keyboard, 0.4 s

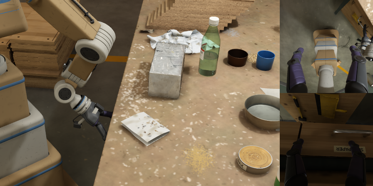R -51 891 1043, 74 67 -8, 11 0 99, 126, tips 0 -73 147, 0 72 147. L -274 576 1343, 0 100 0, 63 0 -78, 126, tips 0 75 146, 0 -74 147. Camera 962, 1 57 82, 100 -2 0

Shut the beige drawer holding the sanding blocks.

R> a64 r20 w2 i1 j10 index 0 1 0 L> a1
